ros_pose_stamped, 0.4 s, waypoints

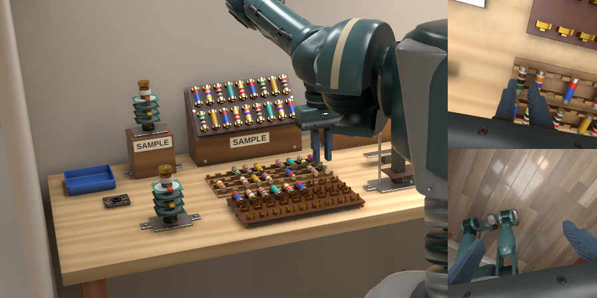R 306 -294 289, 0 0 -100, 0 -100 0, 110. L 456 448 47, -1 0 -100, -71 71 0, 17. Base. Camera -1017 -179 648, 81 48 -34, 49 -87 -7
right_pose: {position: {x: 0.3061, y: -0.2943, z: 0.2887}, orientation: {x: 1.000, y: 0.000, z: 0.000, w: 0.000}}
right_gripper: {position: 0.1100}
left_pose: {position: {x: 0.4563, y: 0.4477, z: 0.0471}, orientation: {x: 0.382, y: -0.924, z: 0.000, w: 0.005}}
left_gripper: {position: 0.0169}
base: {forward: 0.0000, left: 0.0000, turn_left: 0.000}

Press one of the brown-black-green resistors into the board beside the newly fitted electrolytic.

right_pose: {position: {x: 0.3060, y: -0.2944, z: 0.2886}, orientation: {x: 1.000, y: 0.000, z: 0.000, w: 0.000}}
left_pose: {position: {x: 0.4581, y: 0.4477, z: 0.0369}, orientation: {x: 0.383, y: -0.924, z: 0.000, w: 0.002}}
